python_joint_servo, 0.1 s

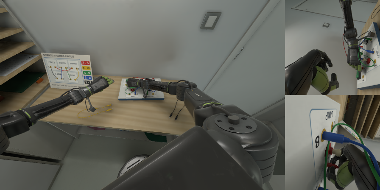R joints 55 36 -79 55 -3 5 6, 699 -262 43, 82 -23 -53, 30 95 5, 0, tips 16 35 106, 18 56 108, 7 45 63, -10 43 56, -22 42 51. L joints 82 18 -114 65 45 31 5, 613 -79 191, 60 -58 -55, 25 79 -57, 10, tips 18 -29 106, 18 -65 107, 7 -43 74, -10 -40 67, -21 -39 60. Torso joints 437. Base. Head -29 50. Camera 88 -38 642, 56 -31 -77, -49 -87 0
right.servo_j([0.954, 0.629, -1.380, 0.951, -0.060, 0.093, 0.111])
right.gripper.move(0.000)
right.move_thumb(0.016, 0.035, 0.106)
right.move_index(0.018, 0.056, 0.108)
right.move_middle(0.007, 0.045, 0.063)
right.move_ring(-0.010, 0.043, 0.056)
right.move_little(-0.022, 0.042, 0.051)
left.servo_j([1.425, 0.311, -1.990, 1.131, 0.777, 0.539, 0.082])
left.gripper.move(0.010)
left.move_thumb(0.018, -0.029, 0.106)
left.move_index(0.018, -0.065, 0.107)
left.move_middle(0.007, -0.043, 0.074)
left.move_ring(-0.010, -0.040, 0.067)
left.move_little(-0.021, -0.039, 0.060)
torso.move(0.437)
base.move(0.000, 0.000, 0.000)
head.move(-0.512, 0.874)

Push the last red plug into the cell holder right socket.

right.servo_j([0.945, 0.619, -1.376, 0.931, -0.062, 0.102, 0.107])
right.move_thumb(0.021, 0.053, 0.095)
right.move_index(0.022, 0.038, 0.095)
right.move_ring(-0.010, 0.043, 0.055)
left.servo_j([1.425, 0.307, -1.993, 1.123, 0.777, 0.543, 0.088])
left.move_index(0.018, -0.065, 0.108)
head.move(-0.511, 0.873)
